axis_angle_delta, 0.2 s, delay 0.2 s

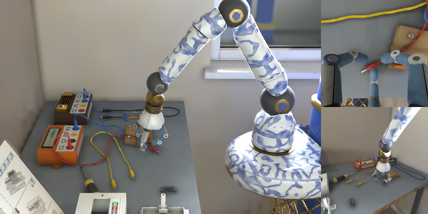R 478 -121 26, 12 -14 -98, -52 -85 5, 30, tips 0 -23 132, 20 11 133, -20 11 133. Base. Camera 757 1198 833, -22 -87 -44, -97 24 1

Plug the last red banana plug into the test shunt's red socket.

position: -0.1 -0.6 -0.1; rotation: -0.68 -0.55 0.49 4.1; gripper: 3.0; thumb: 0.0 0.0 0.0; index: 0.0 0.0 0.0; middle: 0.0 0.0 0.0
base: 0.0 0.0 0.0
